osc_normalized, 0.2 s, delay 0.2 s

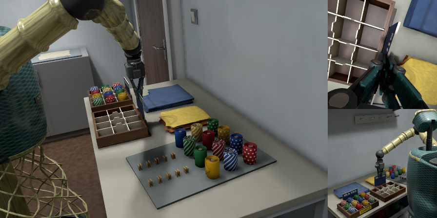R 591 164 162, -1 5 -100, 96 27 0, 2. Base. Camera 720 -1089 630, -1 91 -41, 100 -3 -9

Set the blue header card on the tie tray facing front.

[0.000, -0.006, -0.029, 0.000, 0.000, 0.000, 1.00, 0.000, 0.000, 0.000]
